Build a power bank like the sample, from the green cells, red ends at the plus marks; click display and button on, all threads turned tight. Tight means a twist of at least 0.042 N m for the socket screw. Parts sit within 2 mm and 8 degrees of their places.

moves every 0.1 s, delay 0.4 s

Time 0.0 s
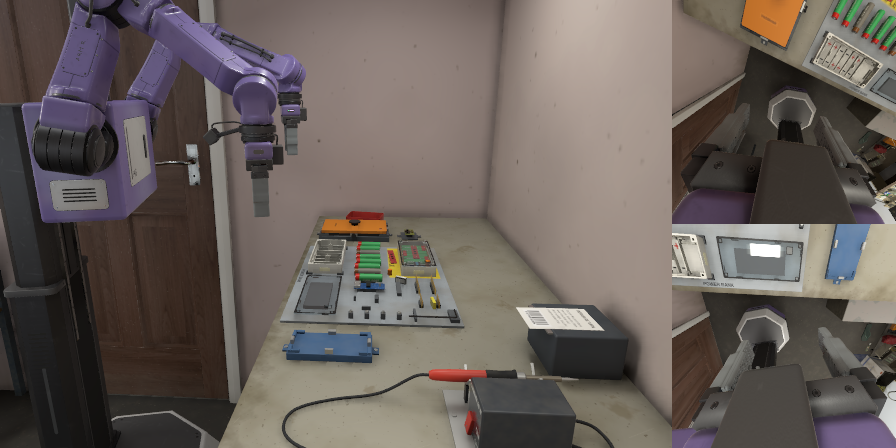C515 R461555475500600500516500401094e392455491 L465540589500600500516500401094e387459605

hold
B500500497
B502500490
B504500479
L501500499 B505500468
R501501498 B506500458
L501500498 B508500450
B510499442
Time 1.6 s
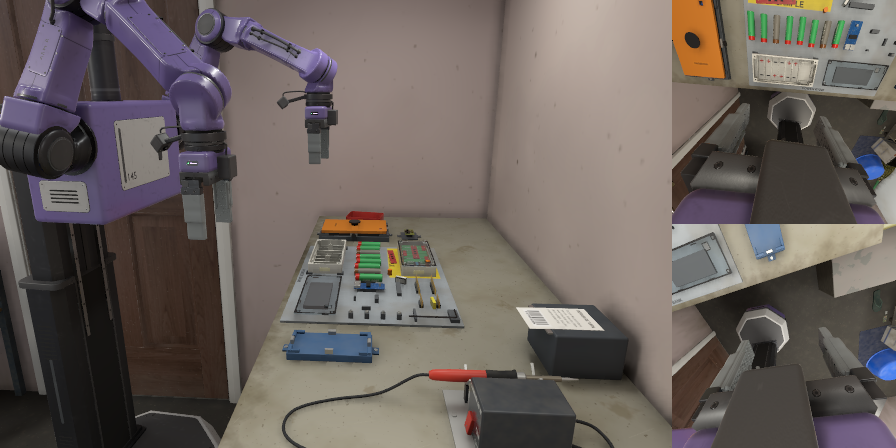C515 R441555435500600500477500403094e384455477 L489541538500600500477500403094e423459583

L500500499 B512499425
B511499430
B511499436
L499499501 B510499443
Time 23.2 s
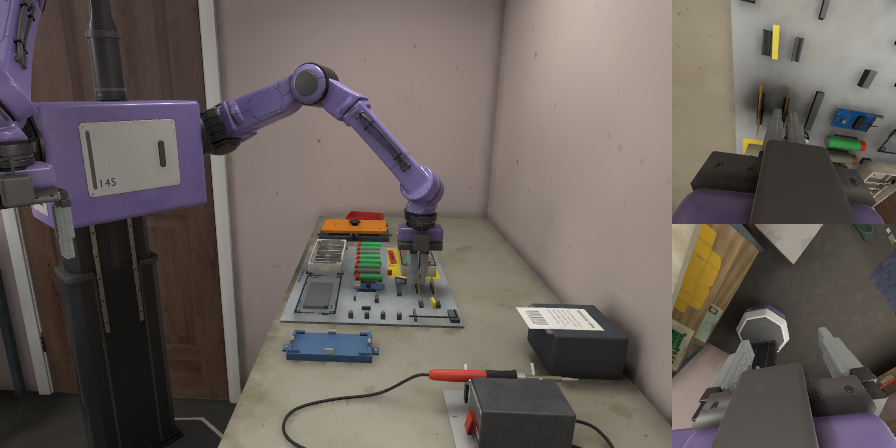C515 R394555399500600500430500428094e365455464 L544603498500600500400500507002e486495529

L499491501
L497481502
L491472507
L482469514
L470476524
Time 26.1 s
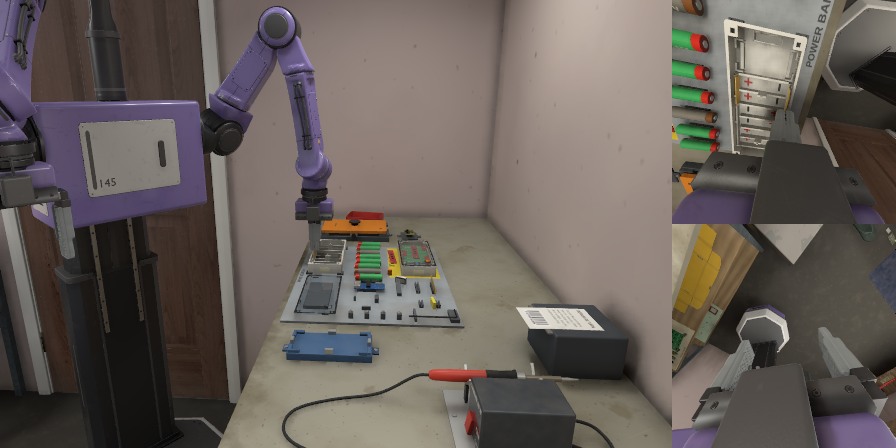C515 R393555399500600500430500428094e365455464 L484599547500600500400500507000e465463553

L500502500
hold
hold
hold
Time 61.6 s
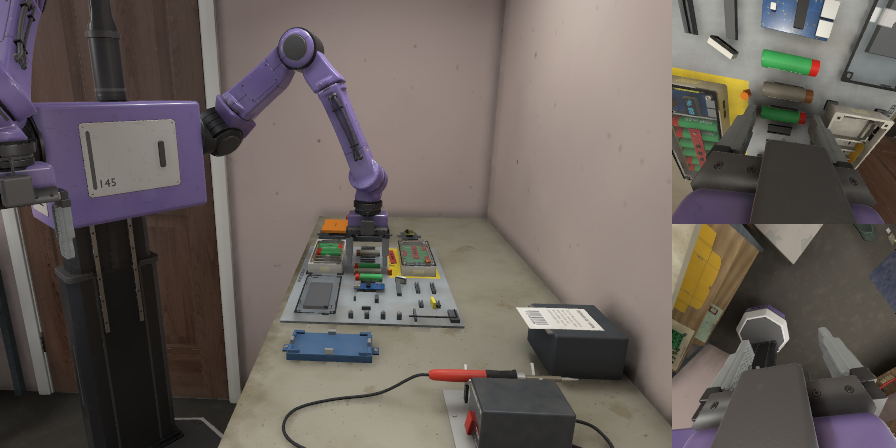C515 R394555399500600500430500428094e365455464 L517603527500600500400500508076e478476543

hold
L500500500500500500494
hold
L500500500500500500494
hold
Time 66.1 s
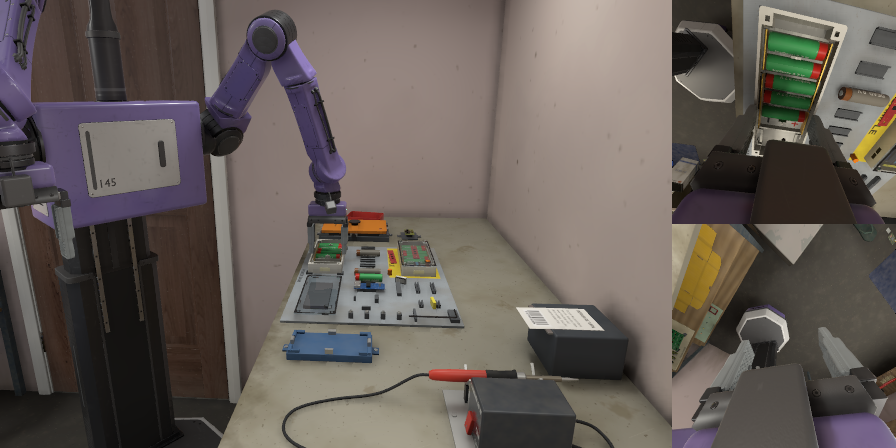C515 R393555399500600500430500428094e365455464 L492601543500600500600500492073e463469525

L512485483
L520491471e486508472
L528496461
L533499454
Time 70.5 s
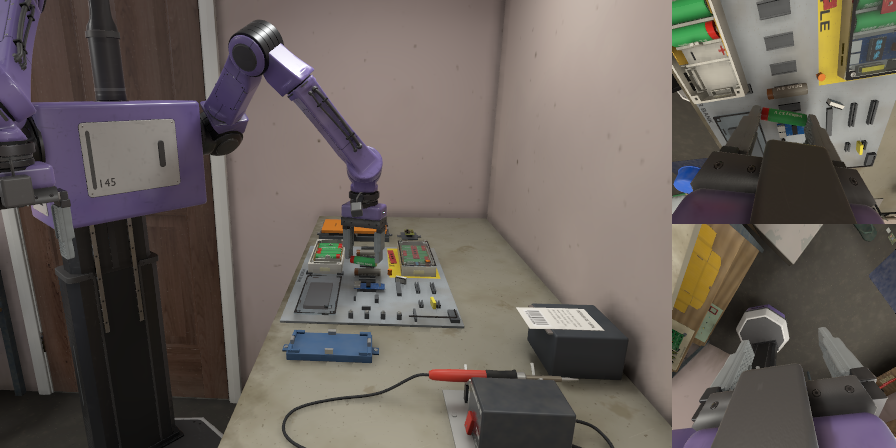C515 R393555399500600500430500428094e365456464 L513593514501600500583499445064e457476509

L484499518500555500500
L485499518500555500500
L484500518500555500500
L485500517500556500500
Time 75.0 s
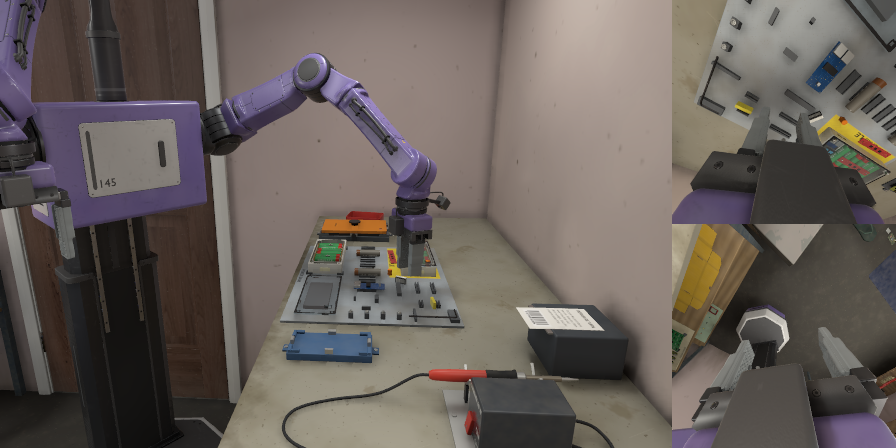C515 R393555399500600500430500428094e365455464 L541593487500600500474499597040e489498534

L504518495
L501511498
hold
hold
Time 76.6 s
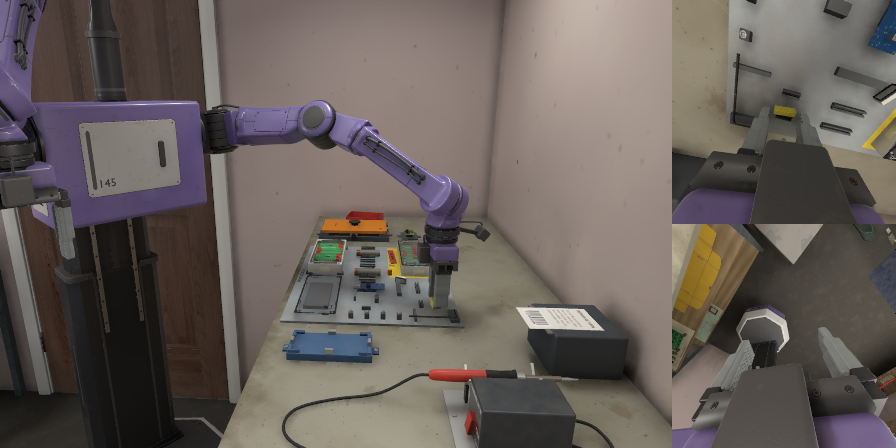C515 R394555399500600500430500428094e365455464 L551604476500600500498500600040e490517524

hold
L500499500500500500497
hold
L500499500500500500497
L500500500
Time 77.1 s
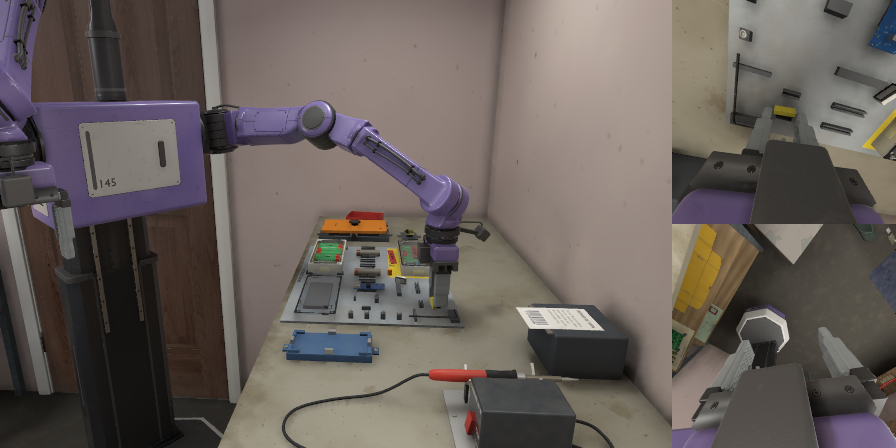C515 R394555399500600500430500428094e365455464 L551604476500600500498500600034e490517524

L500500500500500500497
hold
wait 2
L499490501500499500500
L498480502500498500500
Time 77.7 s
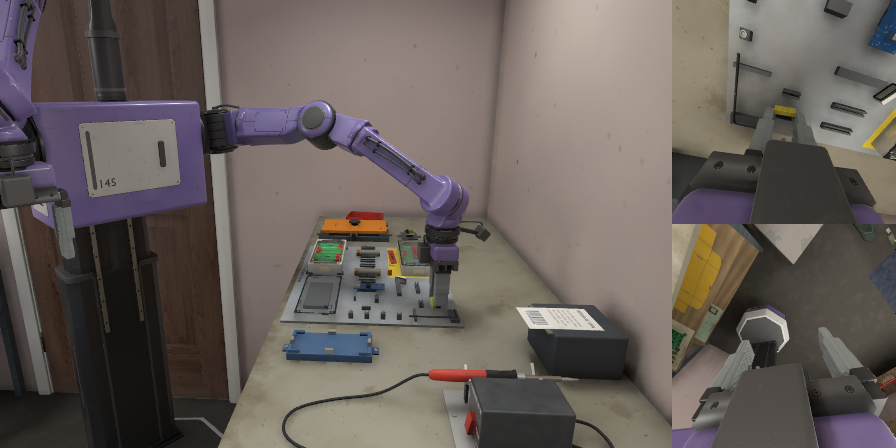C515 R394555399500600500430500428094e365455464 L551604476500600500498500600029e490517524

L492470507500494500500
L483467514500488500500
L470474525500479500500
L459484534500472500500
L452493540501467501500
L450498543501465501500
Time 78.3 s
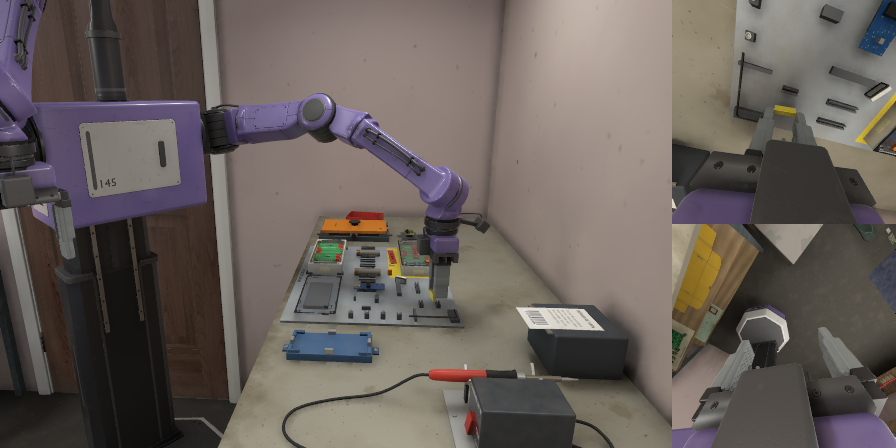C515 R394555399500600500430500428094e365455464 L549597477500600500494500600029e490507528

L449500543501464501500
L449500543500464501500e473458512
L449500543500465501500e471461508
L449500543501465501500e470465505
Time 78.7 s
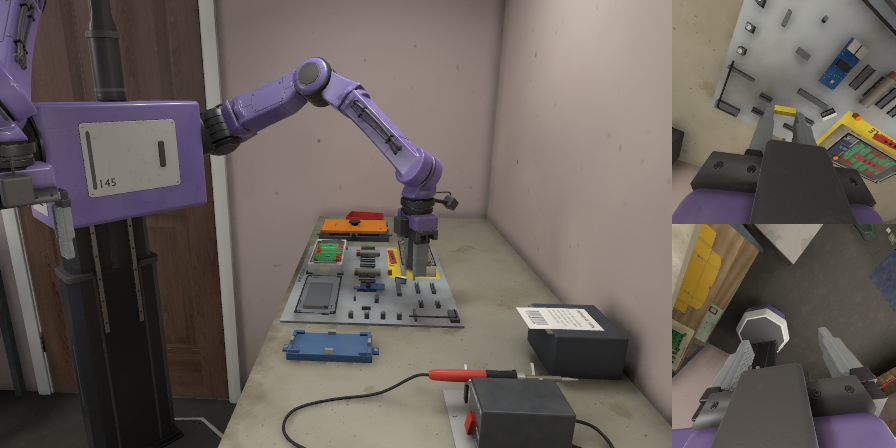C515 R393555399500600500430500428094e365455464 L535592489500600499461501592029e485487539

L450500543501464500500
L450500542501464500500
L452500541501465500500
L455502538500468501500
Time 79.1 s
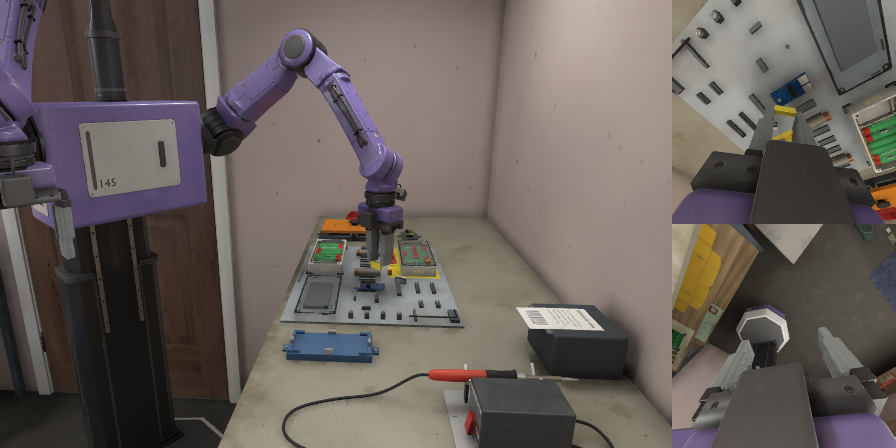C515 R394555399500600500430500428094e365455464 L517592504500600499426501567029e475473543

L464508531500474501500
L473516523500481501500
L485520513501489501500
L493520506
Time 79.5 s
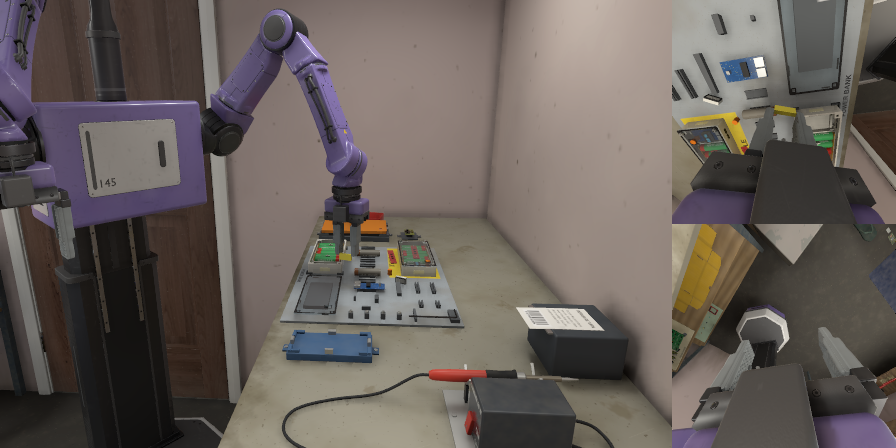C515 R393555399500600500430500428094e365455464 L500592518501600500405501530029e464463544

L498514502
L499509500500500500500
hold
L500501500
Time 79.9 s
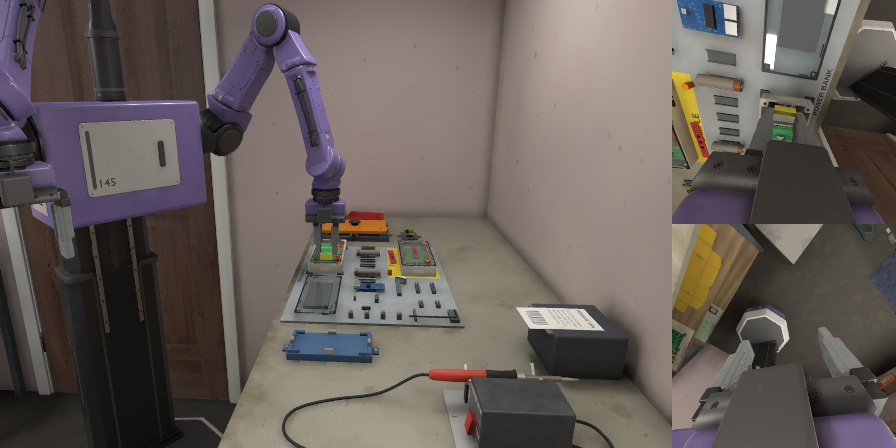C515 R393555399500600500430500428094e365455464 L491597526500600500400500508029e465464541

hold
hold
L500502500
L500503500
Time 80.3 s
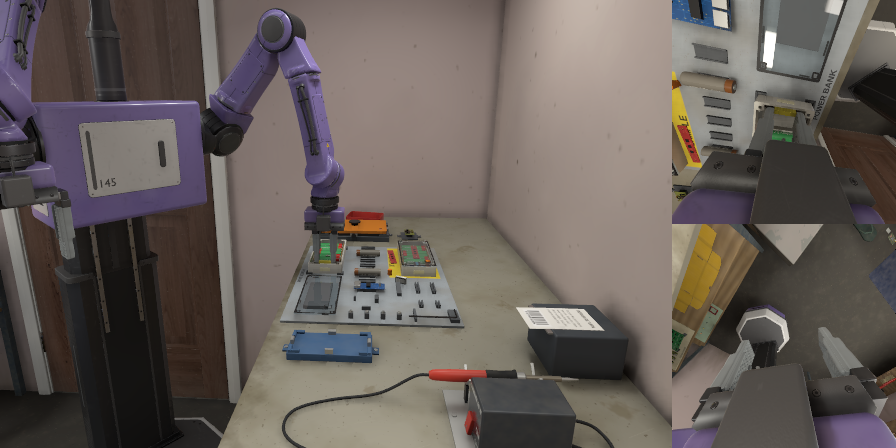C515 R393555399500600500430500428094e365455464 L491600526500600500400500508029e467466540

L500504500
L500505500
L500505500
L500505500
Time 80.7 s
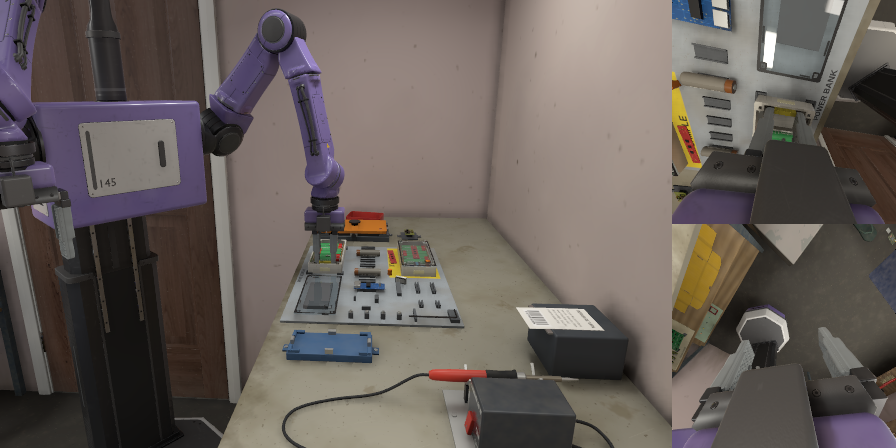C515 R393555399500600500430500428094e365455464 L491601526500600500400500508029e467466540

L500504500
L500504500
hold
hold
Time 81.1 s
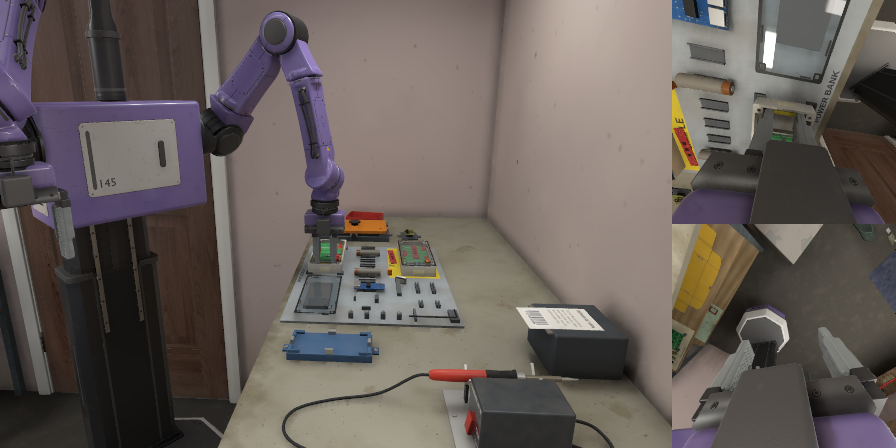C515 R394555399500600500430500428094e365455464 L491602526500600500400500508029e469468539

hold
L500500500500500500505
hold
hold
hold
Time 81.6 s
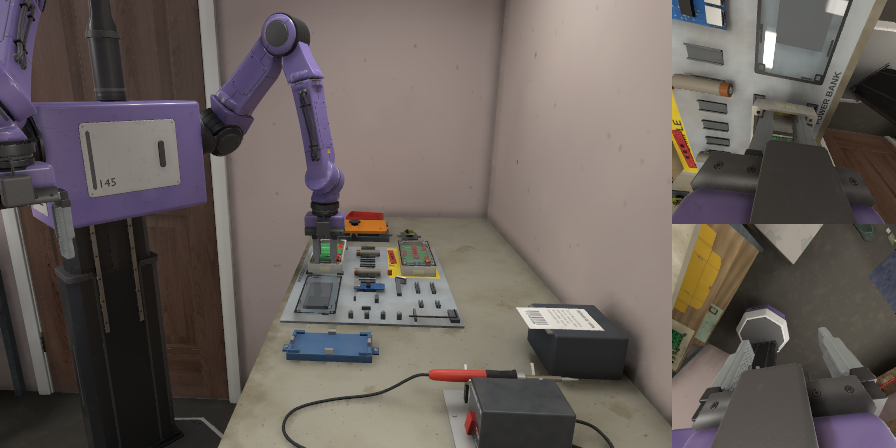C515 R393555399500600500430500428094e365455464 L491603526500600500400500508029e469468539

L500496500
L500488500
L503482496500500500497
L508479490
L517483480500500500495
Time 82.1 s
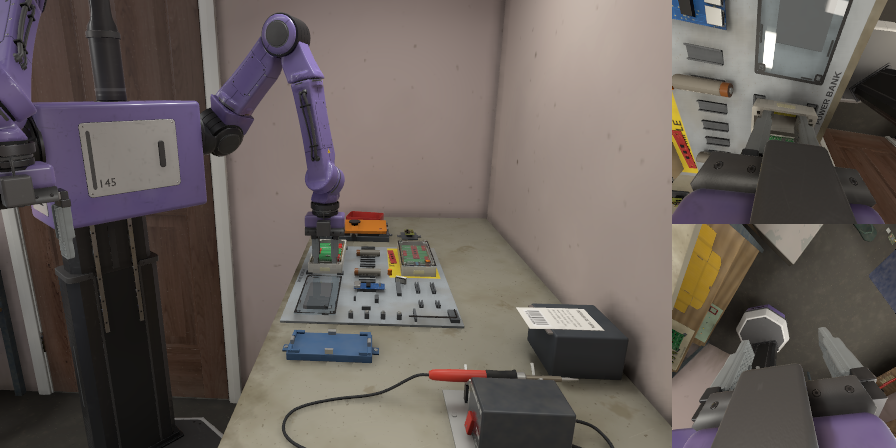C515 R394555399500600500430500428094e365455464 L491603526500600500400500508034e469468539

L527490470
L534497461500500500494
L538500457
L538501456500500500495
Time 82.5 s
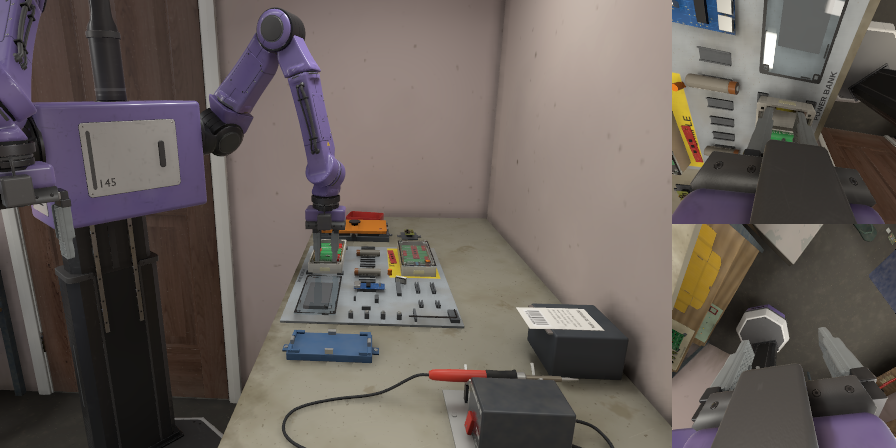C515 R393555399500600500430500428094e365455464 L493597524500600500400500508026e465465541

L536500459
L530503465
L522509474
L514514484
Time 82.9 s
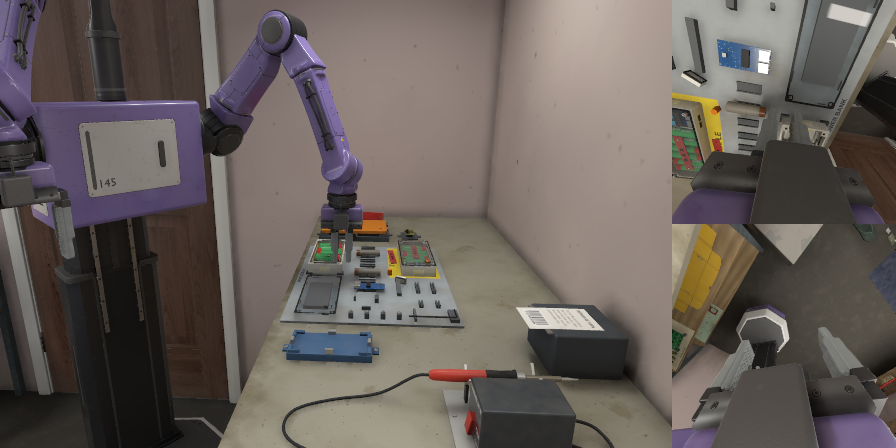C515 R394555399500600500430500428094e365455464 L505596511500600500400500508015e470470535

L507515493
L502511498500500500497
L500506500500500499497
hold
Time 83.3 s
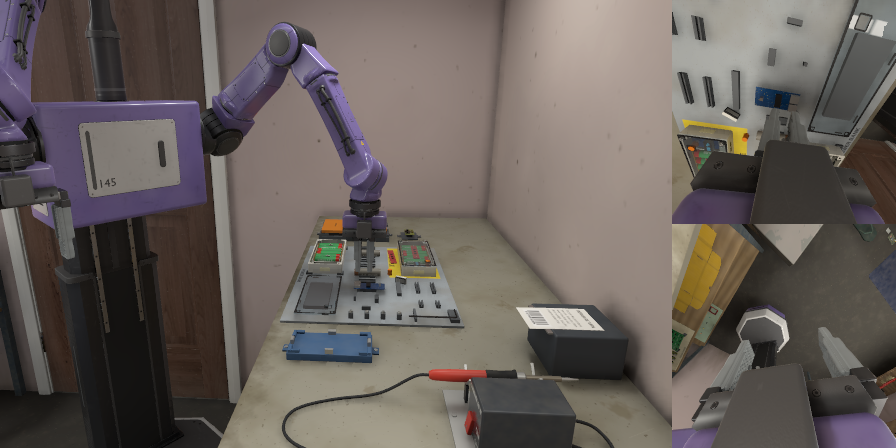C515 R393555399500600500430500428094e365455464 L515598499499600500400499508015e474477529

hold
hold
hold
hold
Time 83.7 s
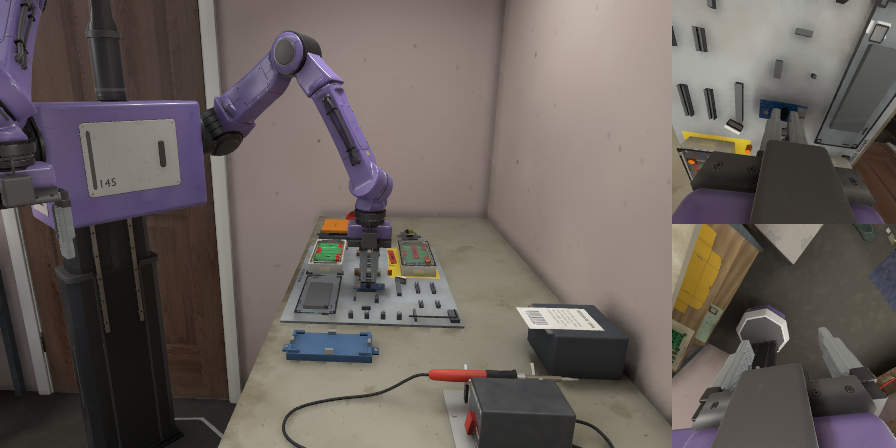C515 R394555399500600500430500428094e365455464 L516601498500600500400500507012e476479528

hold
L500504500
L500508500
L500510500
L500508500
hold
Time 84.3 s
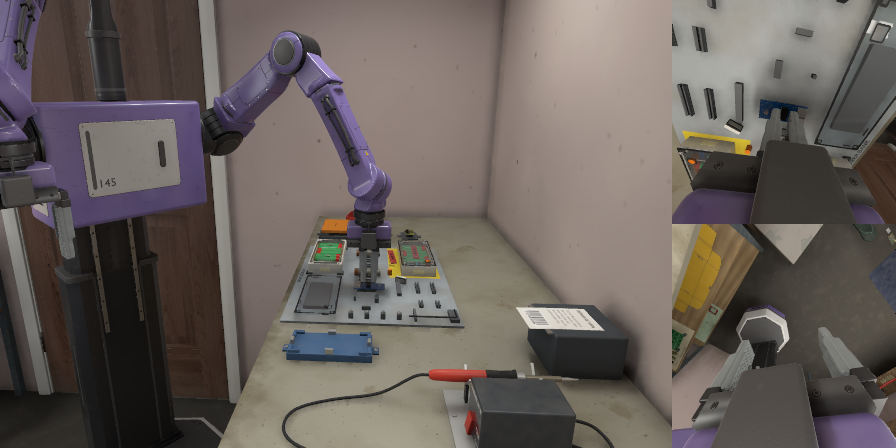C515 R393555399500600500430500428094e365455464 L516602498500600500400500508012e476479528

hold
hold
L500500500500500500497
hold
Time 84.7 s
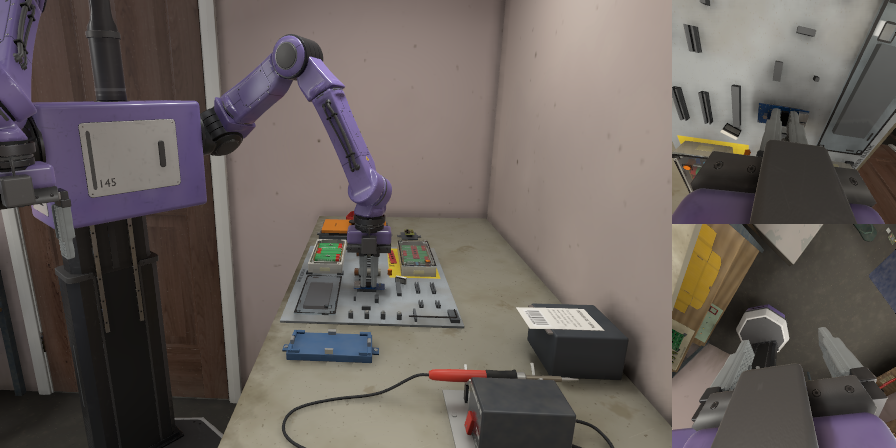C515 R394555399500600500430500428094e365455464 L516605498500600500400500508012e477481527

L500500500500500500497
hold
hold
hold
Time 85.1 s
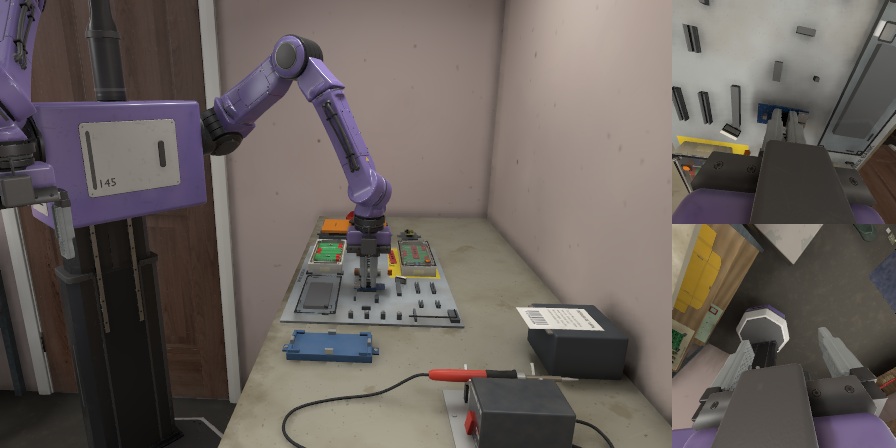C515 R393555399500600500430500428094e365455464 L516605498500600500400500508010e477481527

L499492501
L498484503
L493478509
L486479517
L477485529
L470492538
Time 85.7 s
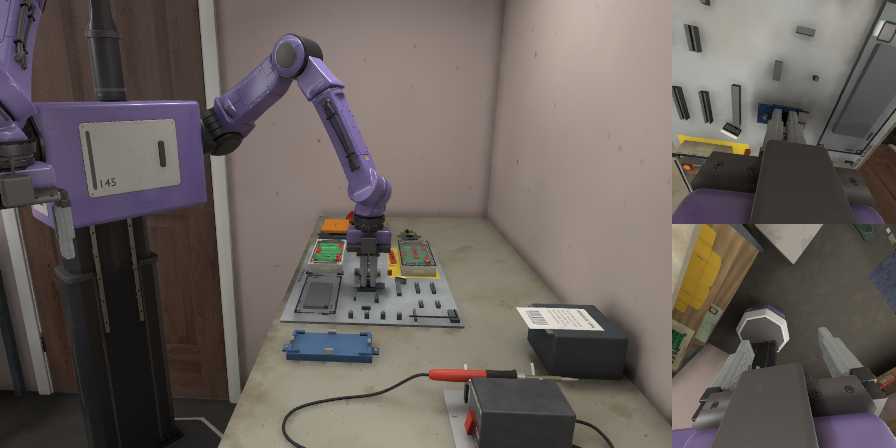C515 R394555399500600500430500428094e365455464 L516602498500600500400500508009e476479528

L465498544500500501500
L464500546
L464500545
L466501542
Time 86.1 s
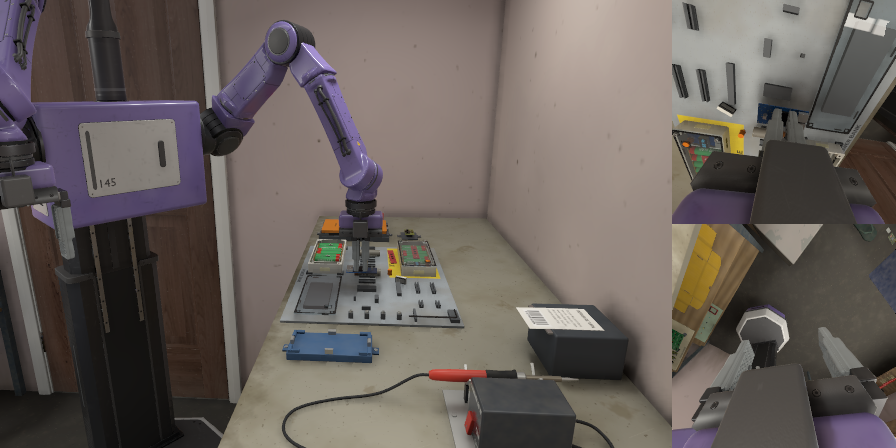C515 R393555399500600500430500428094e365455464 L509596507501600500400501508009e471471534

L472504534
L480509525
L489512514
L495514507
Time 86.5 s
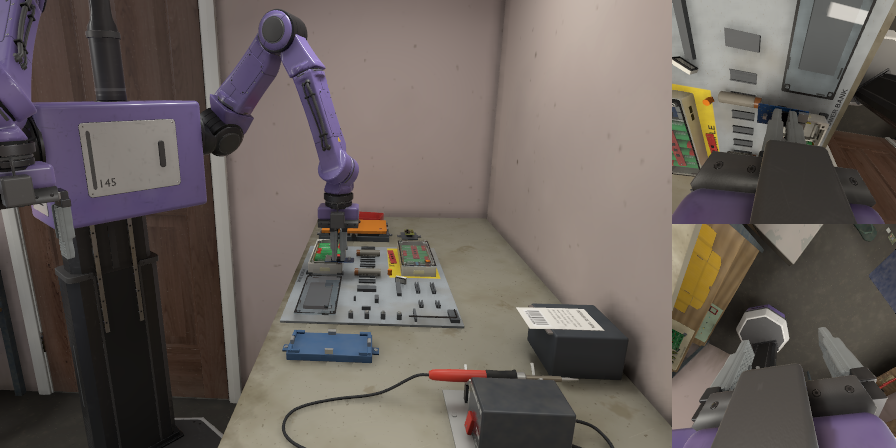C515 R394555399500600500430500428094e365455464 L496596523500600500400500508009e466465542

L498511502
L500507500
L500503500
hold
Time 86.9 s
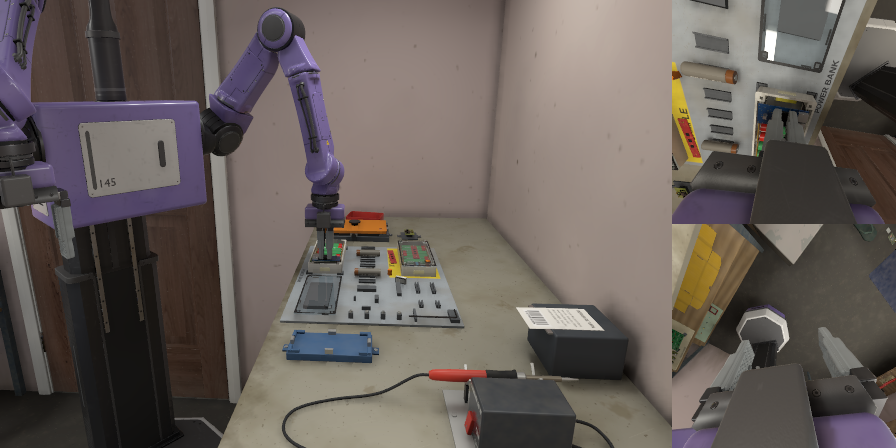C515 R394555399500600500430500428094e365455464 L491600530500600500400500508009e467466543

hold
hold
L500502500
L500504500
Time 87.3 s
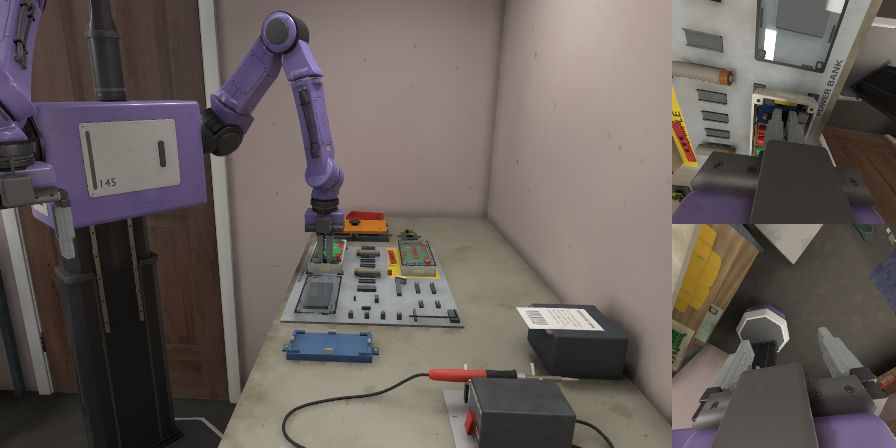C515 R393555399500600500430500428094e365455464 L491602530500600500400500508009e469467542

L500505500
L500504500
L500503500
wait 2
L499500501500500500504
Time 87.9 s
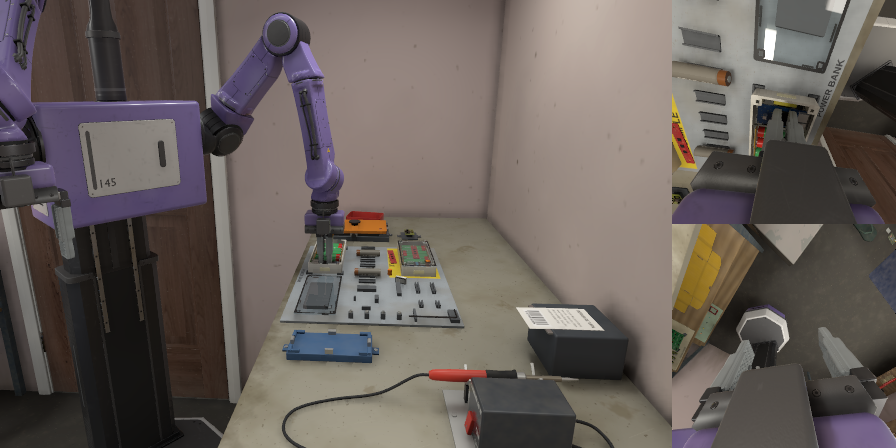C515 R394555399500600500430500428094e365455464 L491604530500600500400500508009e470468541

hold
L500500500
hold
L500499500
